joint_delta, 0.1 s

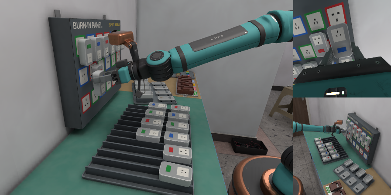R joints 12 10 101 -114 12 118, 924 -233 239, 88 -39 -27, 41 91 0, 53. Camera 927 427 437, -24 -89 -39, -97 25 4

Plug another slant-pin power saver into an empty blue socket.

R503512486477501519494
